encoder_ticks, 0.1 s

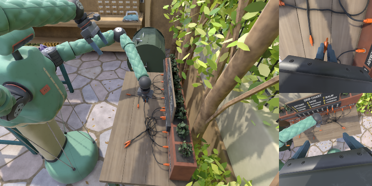R joints 154 26 -109 118 -64 74 83, 554 34 1381, 50 0 -87, 1 -100 0, 110. L joints 101 34 -113 101 90 -78 143, 787 137 885, 4 14 -99, 97 -23 0, 12. Torso joints 632. Base. Camera 817 -718 1761, -7 73 -68, 100 8 -1
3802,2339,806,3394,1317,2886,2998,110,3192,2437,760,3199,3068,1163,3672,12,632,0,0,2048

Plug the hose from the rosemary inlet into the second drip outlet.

3802,2339,805,3394,1316,2886,2998,110,3219,2461,745,3206,3037,1164,3473,0,632,0,0,2048
